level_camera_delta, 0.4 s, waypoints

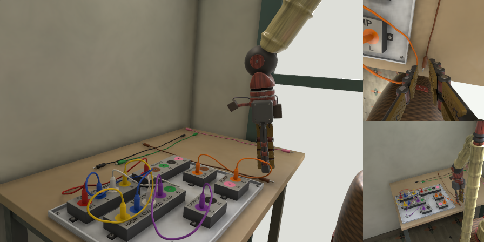R 248 261 686, 15 99 -6, 34 1 94, 22. Camera 316, 1 22 98, 100 -6 0

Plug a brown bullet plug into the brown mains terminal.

R496512505504503508500
